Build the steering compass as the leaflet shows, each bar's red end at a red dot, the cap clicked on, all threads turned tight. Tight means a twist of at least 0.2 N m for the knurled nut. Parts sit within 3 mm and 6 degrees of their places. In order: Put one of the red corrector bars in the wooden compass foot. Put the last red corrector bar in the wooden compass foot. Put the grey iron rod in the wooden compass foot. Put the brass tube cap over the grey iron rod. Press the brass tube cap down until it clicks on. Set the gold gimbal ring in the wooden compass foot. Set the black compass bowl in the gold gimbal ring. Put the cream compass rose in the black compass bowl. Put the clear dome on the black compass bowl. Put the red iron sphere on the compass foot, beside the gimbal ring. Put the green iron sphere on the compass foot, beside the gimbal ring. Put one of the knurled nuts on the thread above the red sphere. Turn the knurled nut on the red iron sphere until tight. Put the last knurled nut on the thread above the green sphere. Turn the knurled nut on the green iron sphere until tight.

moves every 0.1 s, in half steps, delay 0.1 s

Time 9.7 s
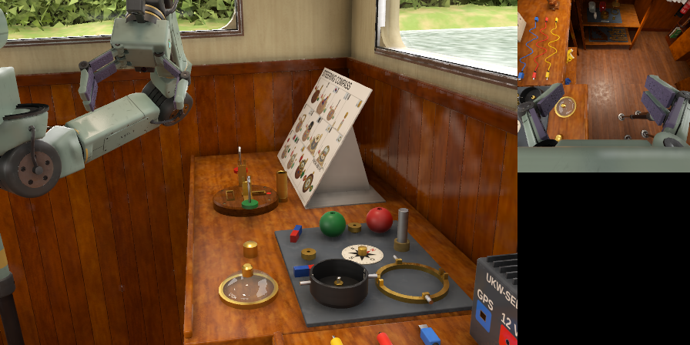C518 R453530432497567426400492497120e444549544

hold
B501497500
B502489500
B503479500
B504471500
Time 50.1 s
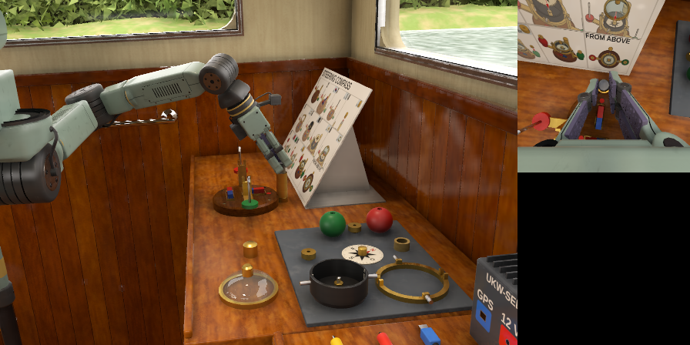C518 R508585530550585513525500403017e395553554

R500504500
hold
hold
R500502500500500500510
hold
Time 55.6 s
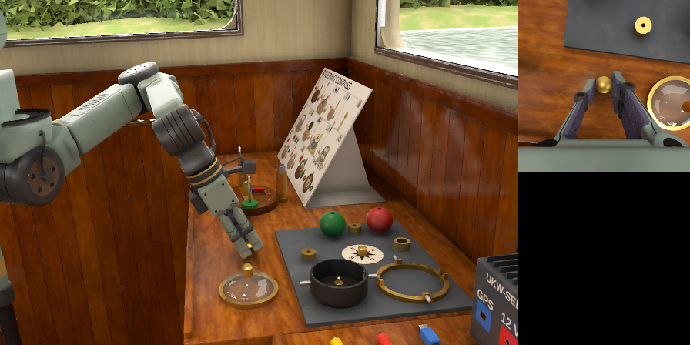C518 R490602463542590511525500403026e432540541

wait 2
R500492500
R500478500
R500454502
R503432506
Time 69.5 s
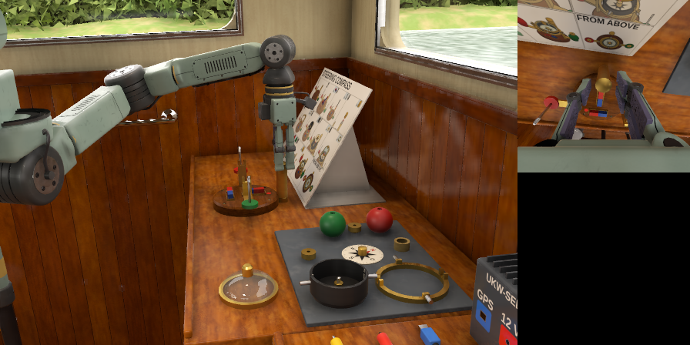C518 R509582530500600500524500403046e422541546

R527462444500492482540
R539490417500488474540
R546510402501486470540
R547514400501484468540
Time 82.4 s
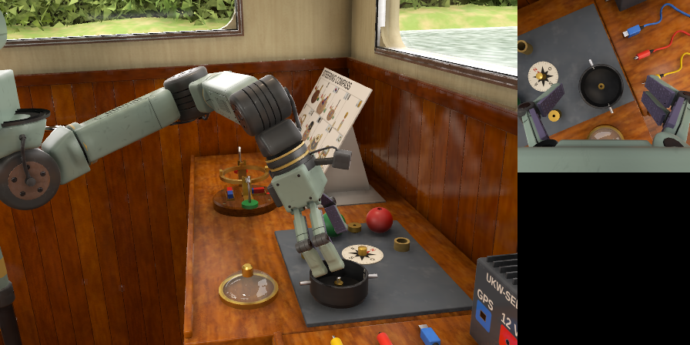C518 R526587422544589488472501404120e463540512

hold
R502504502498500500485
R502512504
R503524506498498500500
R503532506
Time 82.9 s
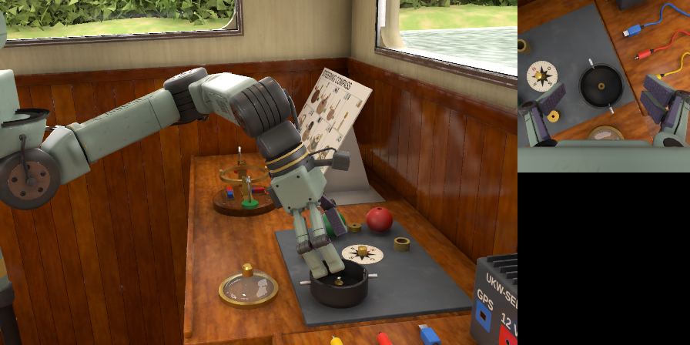C518 R526588422544589487472500404114e463541513

R502532504
R500526502
R498518500
R500512500
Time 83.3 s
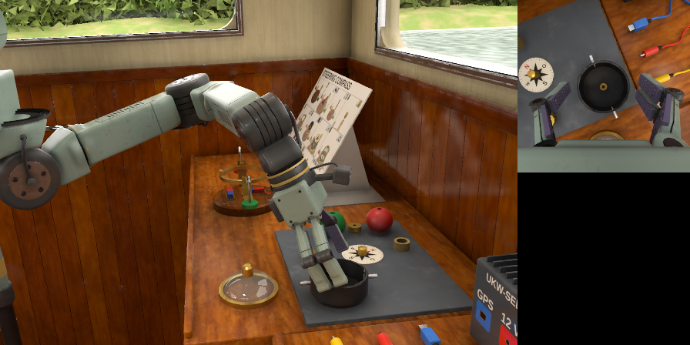C518 R526594423544589487473500404105e463544514

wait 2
R500500500
hold
R500500500500498500474
hold
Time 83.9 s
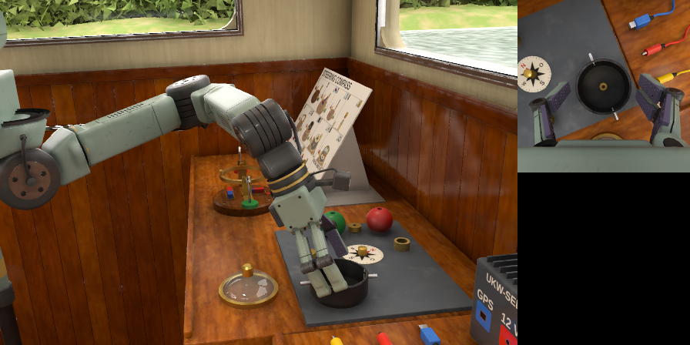C518 R526595423544589487473499404105e463545514

hold
hold
hold
hold
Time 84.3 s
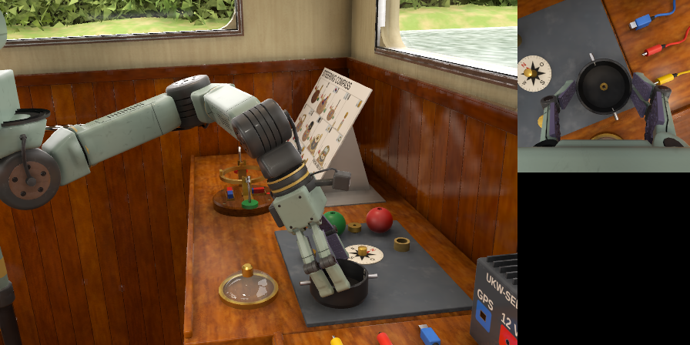C518 R526595423544589488474500404089e463544514

hold
hold
R500492500
R500480502
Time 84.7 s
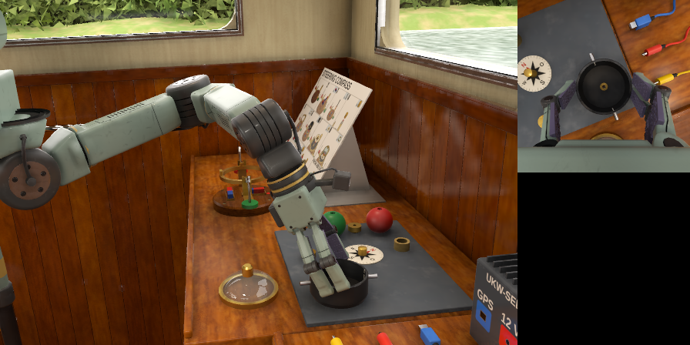C518 R526595423544589488473500404089e463544514

R497456510
R490438523
R479436552e467484539
R471452580e448494564
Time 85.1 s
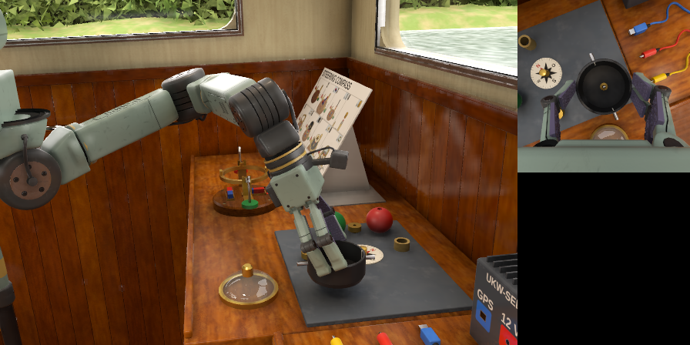C518 R525586426544589487473499404089e461541515

R467464600
R465470603
R463472601
R463472603502500502500
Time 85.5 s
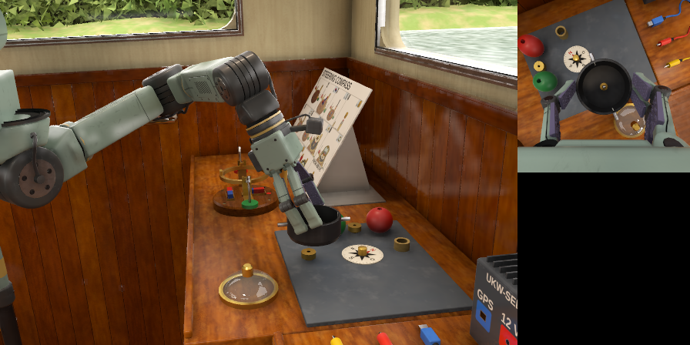C518 R519579443544589487473499404089e448541529

R463470603
R465470603
R465472603
R463472605500500500500
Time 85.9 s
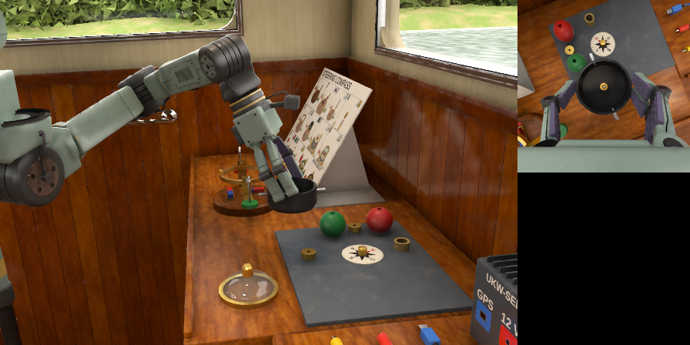C518 R510573467544589488473500404089e432542542

R463472603e418528541
R463470603
R465472605
R465472603
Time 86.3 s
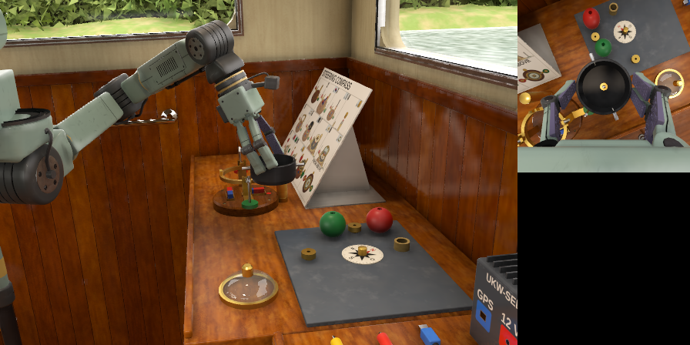C518 R502567488544589487473500404089e415547550

R465472601
R463470605
R463470603
R465476601
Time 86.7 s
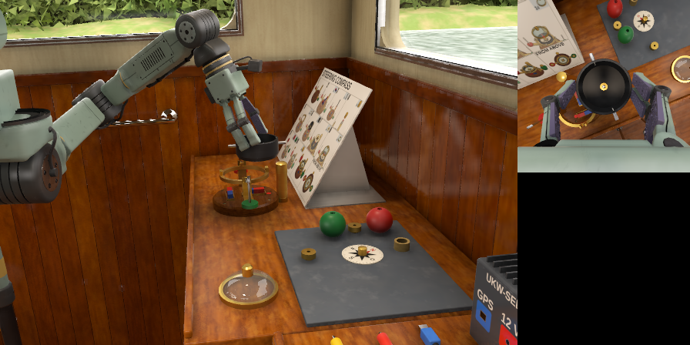C518 R494562509544589487473500404089e400551553

R468500596500500500500
R471528582
R481552553
R492562523
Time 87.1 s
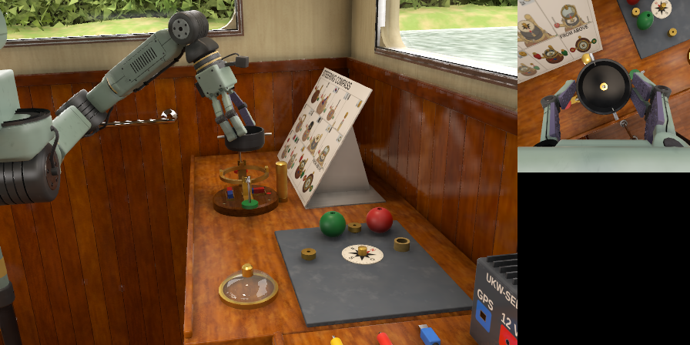C518 R488564527544589487473499404089e389557555

R500548504
R500528500
hold
R498502498
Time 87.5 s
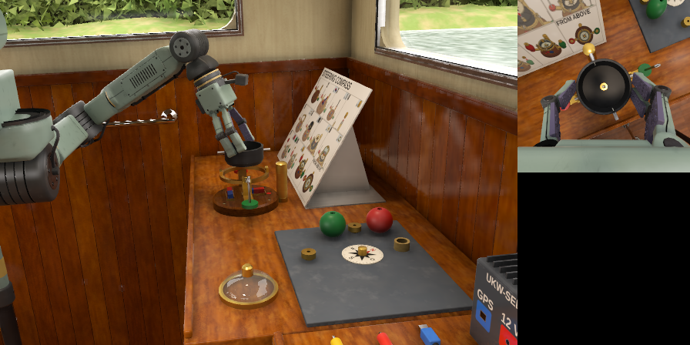C518 R487572529544589487473500404089e385564555

hold
hold
R500498500
R500500500e504508500
R498504500
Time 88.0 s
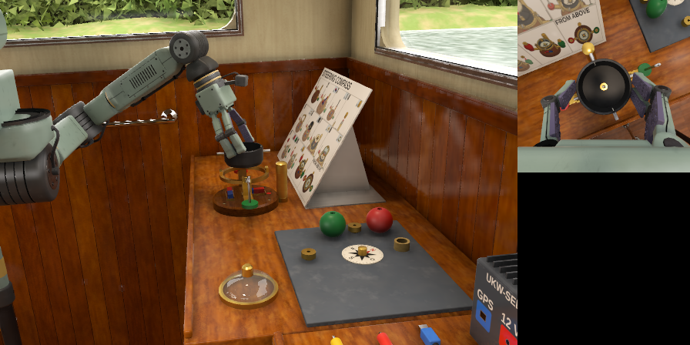C518 R487573528544589487473499404089e385564555

R498508500
R498508500
R498510500
R500510500
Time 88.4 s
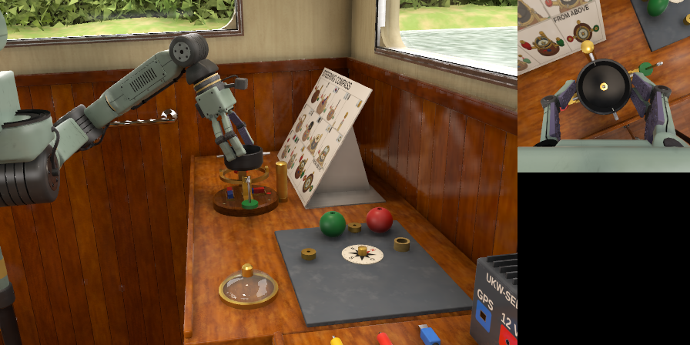C518 R487575528544589487473500404089e385566555

R500510500
R500510500
R498510500
R498510500
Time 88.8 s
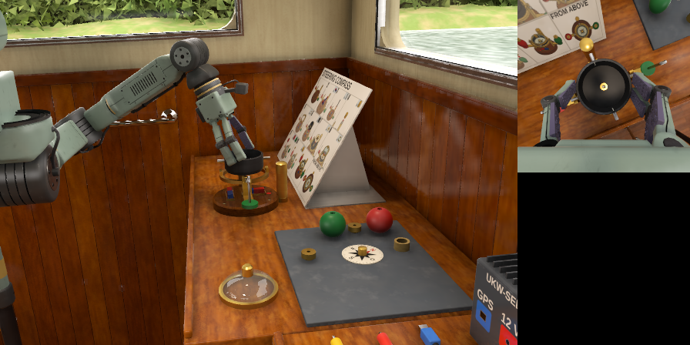C518 R487577528544589487473499404089e384568555

R498508500
R500510500
R500510500
R500510500
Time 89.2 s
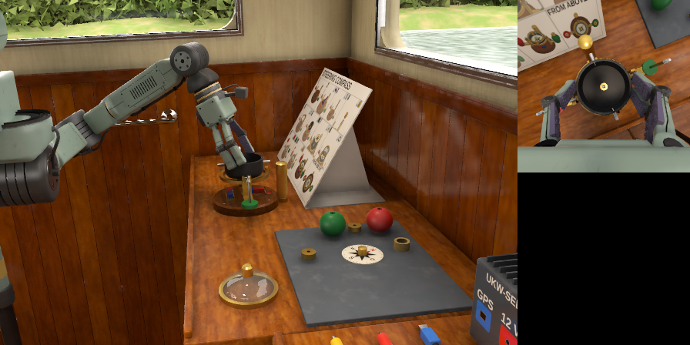C518 R487580528544589487473500404089e384569555

R498508502
R498510500
R500510500
R500510500
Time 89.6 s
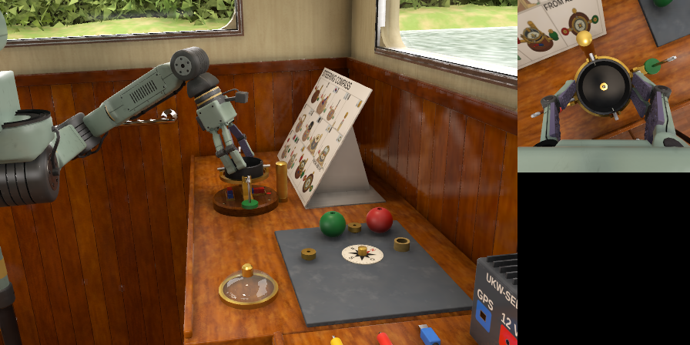C518 R487582528544589487473499404089e383571555

R500508500
R500508500
hold
hold
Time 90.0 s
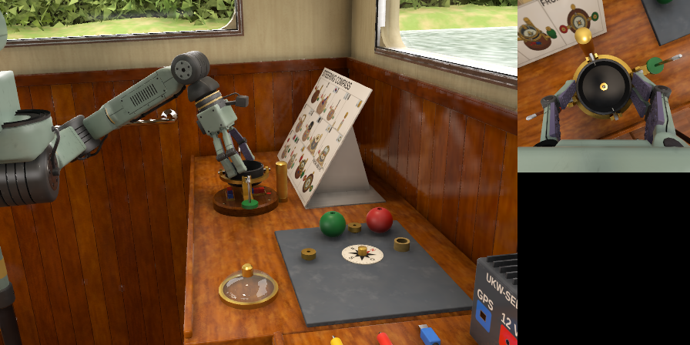C518 R487584528544589487473500404089e383572554

hold
R500502500500500500510
hold
hold
hold
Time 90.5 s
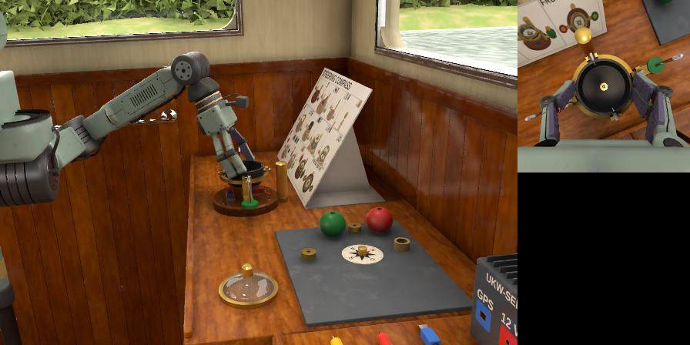C518 R487584528544589487473500404095e383572554

hold
hold
hold
R500494500
R500486500
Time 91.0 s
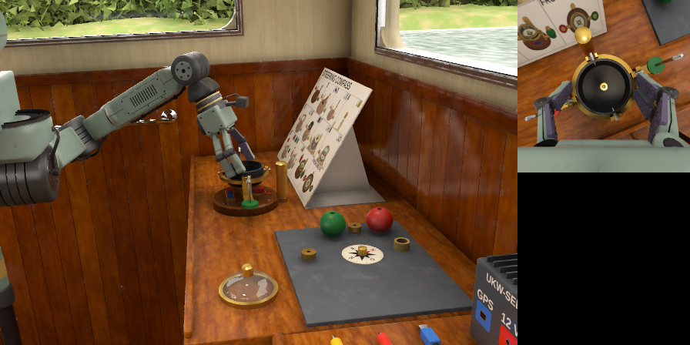C518 R487584528544589487473500404099e383572554

R500476498
R500472500
R500476500
R500484500
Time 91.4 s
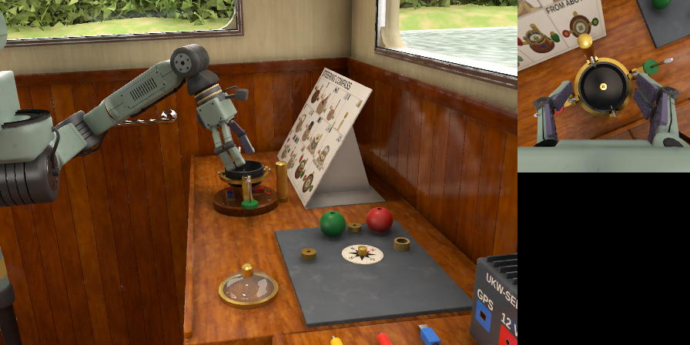C518 R487580528544589487473500404099e383570555

hold
hold
hold
R498492502500500500460
R500480500500500500460
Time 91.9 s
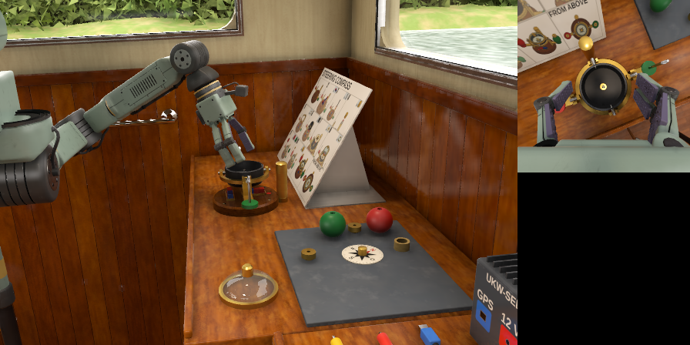C518 R487578528544589487473499404099e384568555

R505456492500498500460
R516440479500494498460
R536458451500488496460
R555492424503482494460
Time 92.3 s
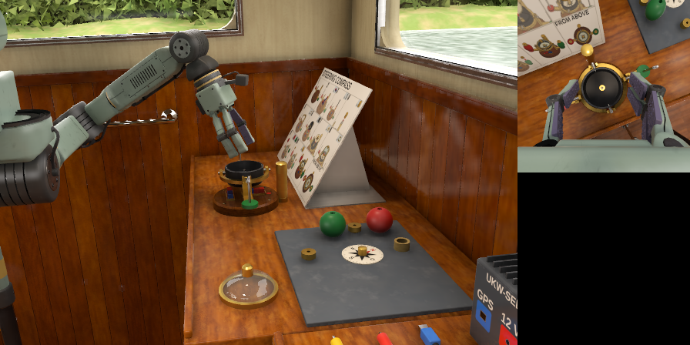C518 R488570527544589488475500403077e386563555

R566520411503480494462
R566526409501480492500e573480492
R568530407501478492500e583480487
R566530407501478494500
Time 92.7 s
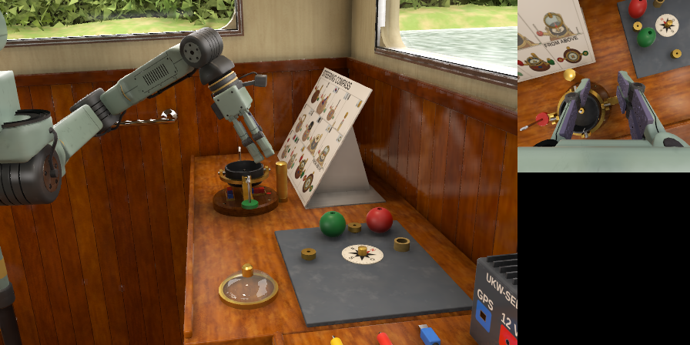C518 R501572510549587496488502401040e400556554

R566532407500478496500
R566528409500478500500
R566530409498478504500
R566530409497480508500
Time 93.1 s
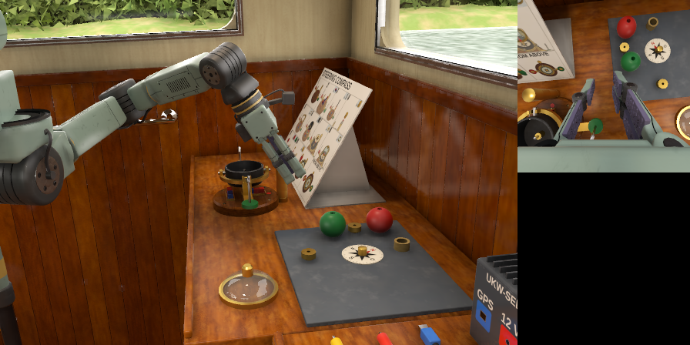C518 R515578492550586504504502400030e420549548

R564530409497480512500
R564530407495478514500
R564530407495478514500e608500413
R562530413495480514500
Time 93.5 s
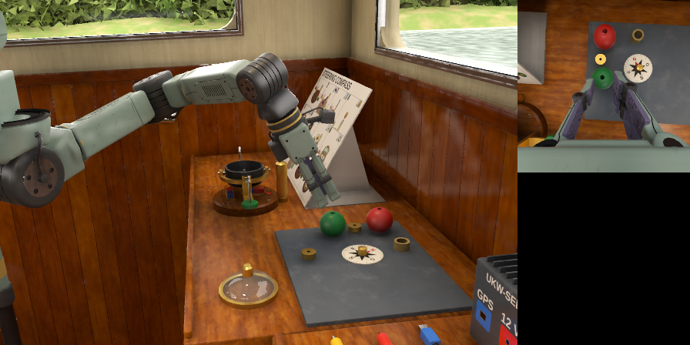C518 R527583475544590509517501401030e444544534

R555530422497482512500
R543528439497486508500
R527524464498492504500
R511518487
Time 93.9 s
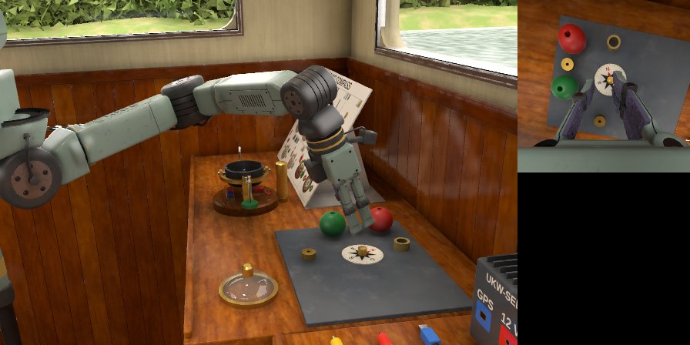C518 R540590457533594511531500405030e461545517

R502510498500498500500
R500504500
hold
hold
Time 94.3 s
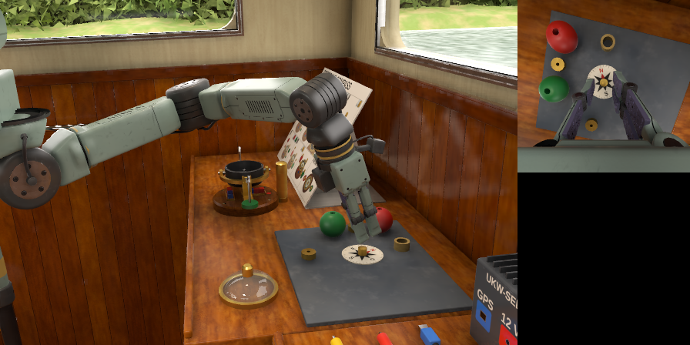C518 R541592455532594512533500406030e463546515

R500506500
R500512500498502500500
R500522500
R500530500
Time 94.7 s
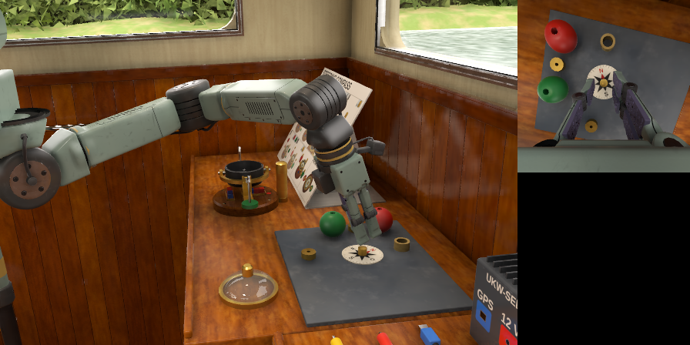C518 R542593455532594511533500406030e462547516

R500532500
R500526500
R500516500
R500510500
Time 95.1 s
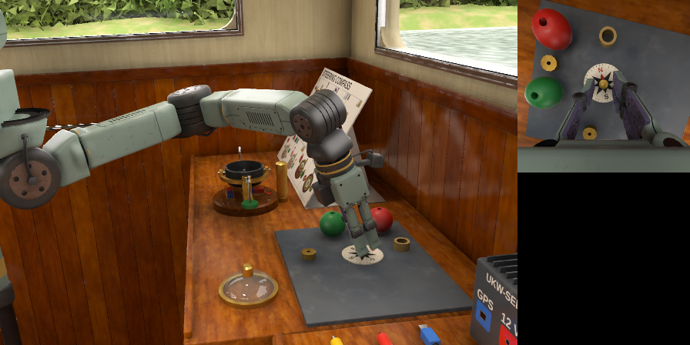C518 R542599455532594511532500405030e463550517

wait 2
R500500500
hold
R500500500500500500478
hold
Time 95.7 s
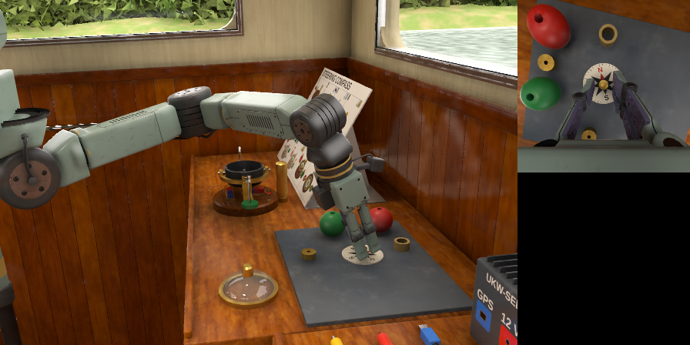C518 R542600455532594511532500405030e463551517

hold
hold
hold
hold
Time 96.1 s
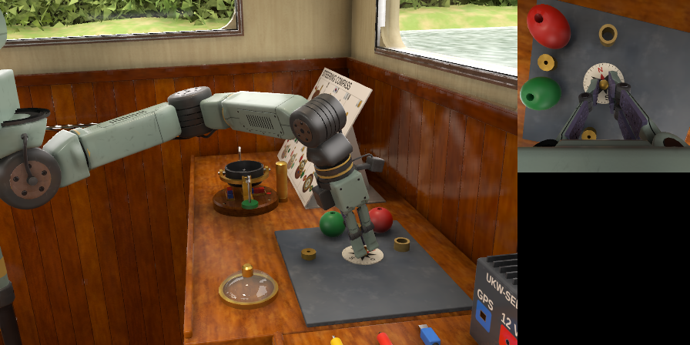C518 R542600455532594511532500405015e463551517

hold
hold
R500492500
R500480500
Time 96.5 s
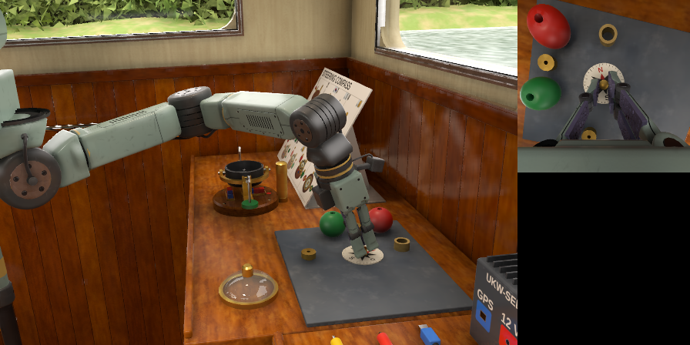C518 R542600455532594511532500405014e463551517

R500456502
R497434506500502500500
R484422523500504500500
R468422543500506500500
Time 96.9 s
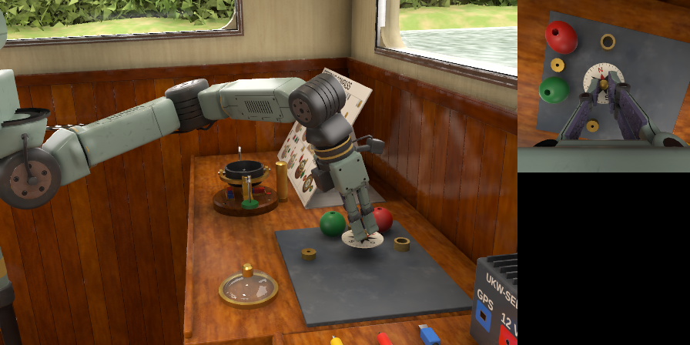C518 R541590456532594510532499405014e462547516

R452442564500510500500
R443466579500514502500
R438484587502516502500
R438490587502514502500e424516572
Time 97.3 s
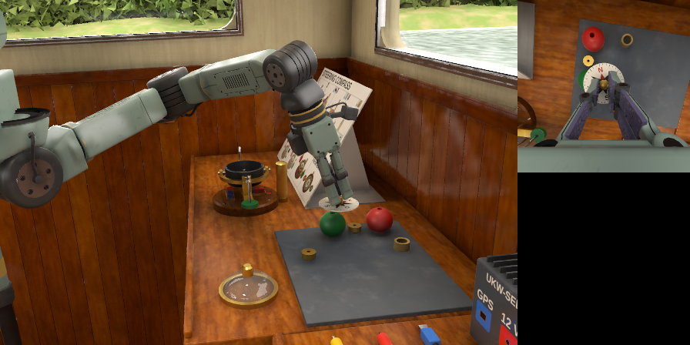C518 R532580468533594508525499403014e451542527

R436490587500514500500
R436492587500514502500
R434490591500516502500
R436490589500516502500
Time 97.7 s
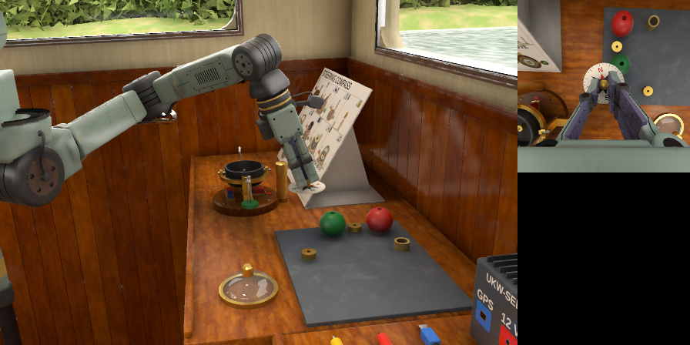C518 R517577488534594505514500401014e434545541

R436490589500514500500
R436492587500514502500
R436492587500514502500
R438490587500516502500e416532525
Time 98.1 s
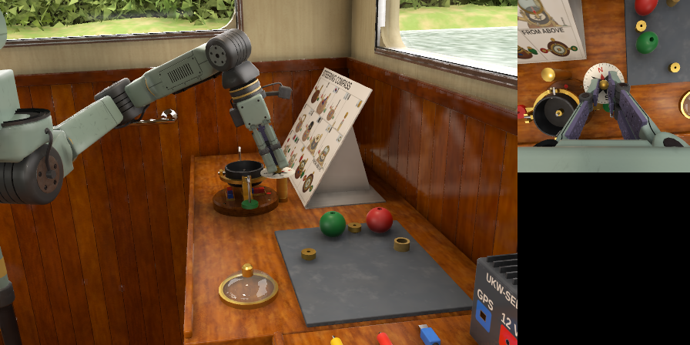C518 R504575506534594501503500400014e414550550

R438490587500516500500e418534519
R441492583500514500500e425534514
R450500570502510500500
R459508555502508502500
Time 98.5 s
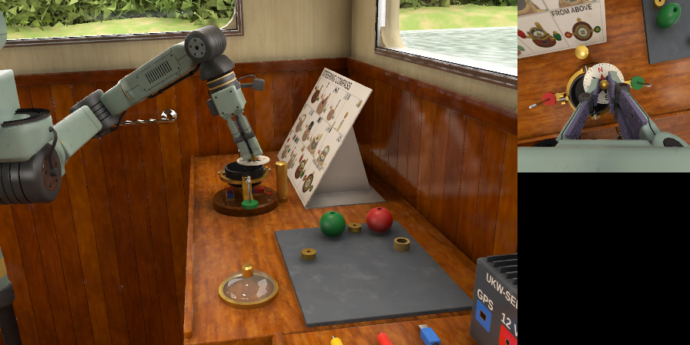C518 R491573523535594497492499400014e397557554

R477516530
R493516511
R500510500500500500500
hold
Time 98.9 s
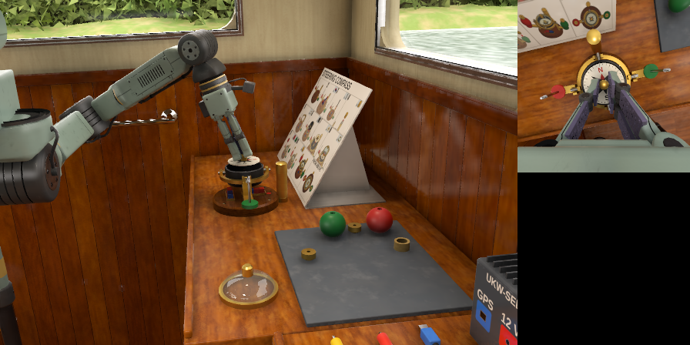C518 R487576528534594496490500401014e390561555

R500500500
hold
hold
R500504500500502500500
R500506500498504500500
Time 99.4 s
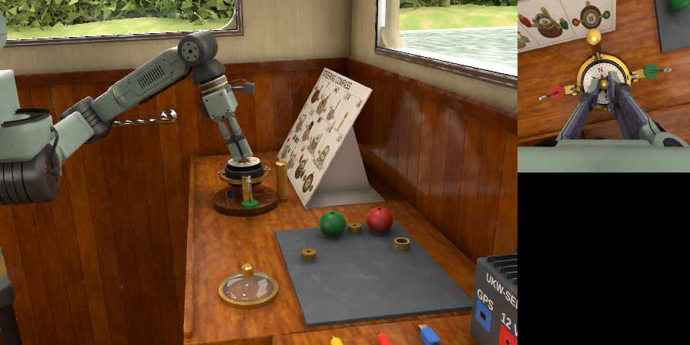C518 R487576528534594496489500401014e390561555

R500510500
R500510500
R500512500
R500512500
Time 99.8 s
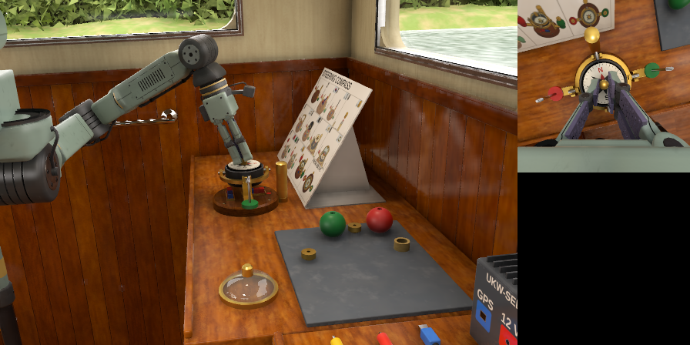C518 R487578528534594495488499401014e389563555

R500512502
R500512502
R500512500
R500512498
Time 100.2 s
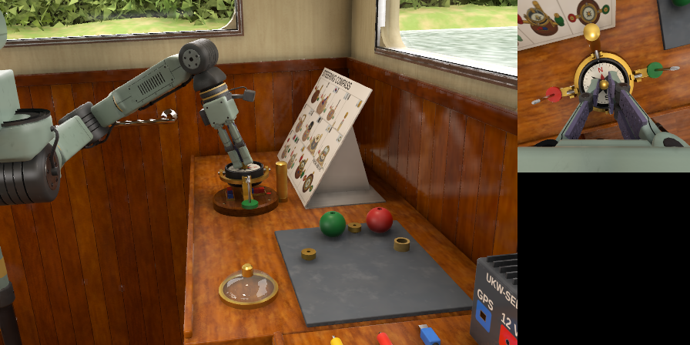C518 R487581528534594495488499401014e389564555

R500512500
R500510500
R500506500
hold
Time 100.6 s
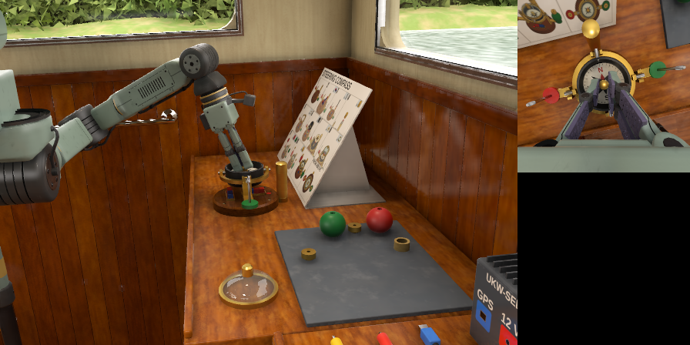C518 R487583528534594495488499401014e388566555

hold
hold
R500500500500500500511
hold
hold
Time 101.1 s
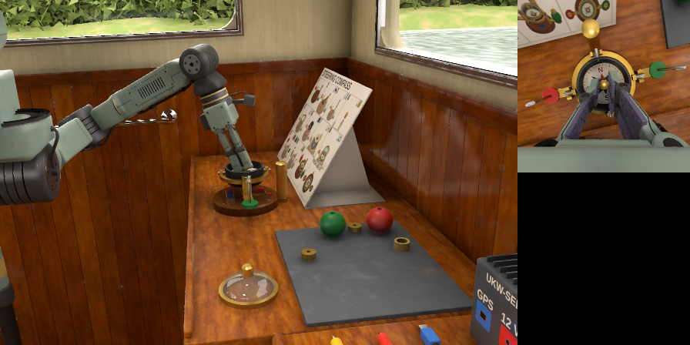C518 R487583528534594495488499401014e388566555

hold
hold
hold
R500492500500500500508
R500480498
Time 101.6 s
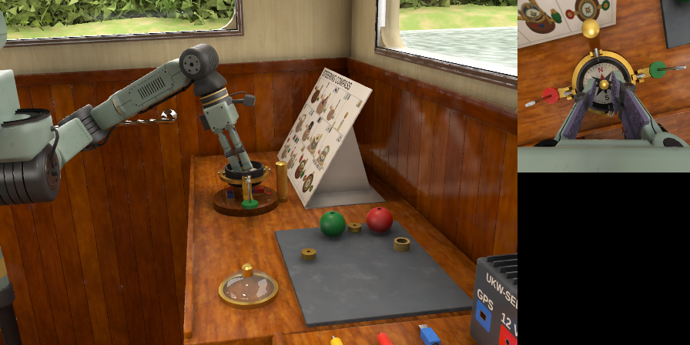C518 R487583528534594495488499401025e388566555

R501456494500500498500
R500438482
R500446450503500494500
R501468416503498490500
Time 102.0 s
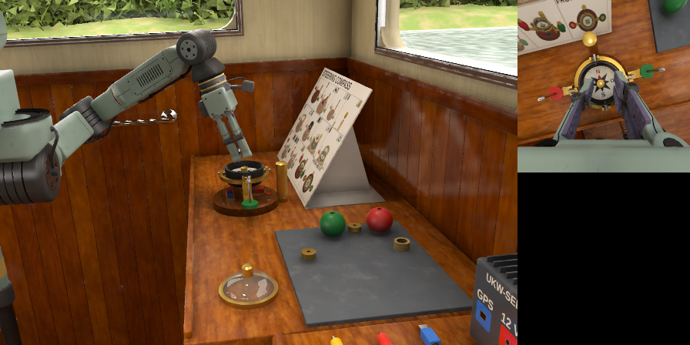C518 R487575527535594495488499401033e390561555

R503490394501498486500
R503504390501498484500
R503510390501498484500e536494497
R502512386501500486500
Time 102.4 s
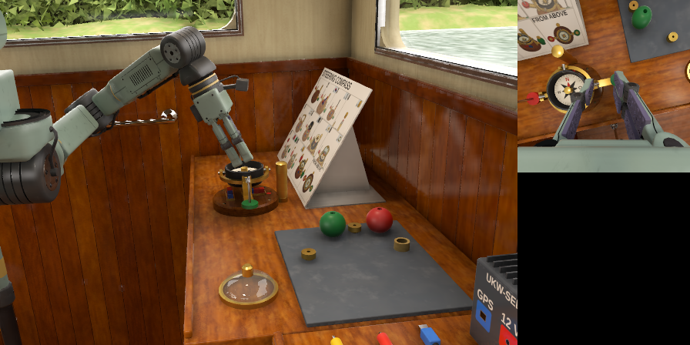C518 R488572504544590498490503401033e394556554

R501512388499500488500
R501512388501498492500
R501510388
R501512388
